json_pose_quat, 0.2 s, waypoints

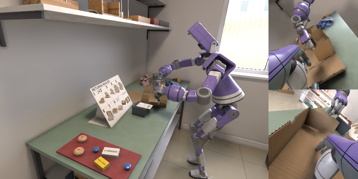R 502 -39 812, 1 1 -100, -1 100 1, 76, tips 15 -16 121, 15 105 124, 6 44 74, -10 40 66. L 478 214 864, 9 -26 -96, -14 95 -27, 30, tips 15 -16 107, 16 -78 108, 6 -44 75, -10 -40 66. Base. Camera 430 1452 1410, 20 -92 -34, -98 -22 2
{"right": {"position": [0.502, -0.039, 0.812], "rotation": [0.003, -0.006, 1.000, 0.006], "gripper": 0.076, "thumb": [0.015, -0.016, 0.121], "index": [0.015, 0.105, 0.124], "middle": [0.006, 0.044, 0.074], "ring": [-0.010, 0.040, 0.066]}, "left": {"position": [0.478, 0.214, 0.864], "rotation": [0.037, -0.074, 0.988, -0.132], "gripper": 0.030, "thumb": [0.015, -0.016, 0.107], "index": [0.016, -0.078, 0.108], "middle": [0.006, -0.044, 0.075], "ring": [-0.010, -0.040, 0.066]}, "base": [0.000, 0.000, 0.000]}

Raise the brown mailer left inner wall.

{"right": {"position": [0.500, -0.044, 0.793], "rotation": [-0.002, -0.008, 1.000, 0.002], "gripper": 0.061, "thumb": [0.012, -0.007, 0.123], "index": [0.017, 0.091, 0.127], "ring": [-0.010, 0.040, 0.065]}, "left": {"position": [0.477, 0.200, 0.868], "rotation": [0.002, -0.047, 0.995, -0.087], "gripper": 0.029, "thumb": [0.016, -0.017, 0.106]}}
